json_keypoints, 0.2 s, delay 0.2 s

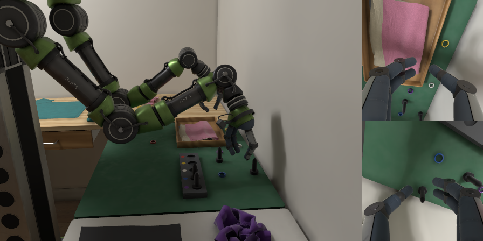R 682 -195 92, 5 2 -100, -52 86 -1, 35, tips 0 -26 145, 12 26 146, -12 26 146. L 640 192 127, 12 0 -99, 98 16 12, 23, tips 0 20 145, 12 -19 146, -12 -20 146. Base. Camera 465 -1064 509, 3 94 -33, 100 -4 -2
{"right": {"points": [676.9, -196.7, 211.9, 696.5, -218.1, 92.3, 668.1, -171.0, 91.8], "thumb": [0.0, -26.3, 144.9], "index": [11.5, 25.5, 146.3], "middle": [-11.5, 26.0, 146.2]}, "left": {"points": [625.5, 192.3, 246.4, 661.0, 195.7, 129.9, 619.1, 189.0, 124.8], "thumb": [0.0, 20.3, 145.2], "index": [11.5, -19.4, 146.4], "middle": [-11.5, -19.5, 146.2]}, "base": [0.0, 0.0, 0.000]}

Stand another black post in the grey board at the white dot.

{"right": {"points": [713.0, -173.9, 210.9, 732.0, -199.5, 92.0, 712.4, -148.4, 90.5], "thumb": [0.0, -26.4, 144.9], "index": [11.5, 25.7, 146.3], "middle": [-11.5, 26.1, 146.1]}, "left": {"points": [625.6, 192.6, 246.4, 661.2, 195.9, 129.8, 619.0, 189.1, 124.7], "thumb": [0.0, 21.1, 144.9], "index": [11.5, -19.2, 146.4], "middle": [-11.5, -20.2, 146.1]}}
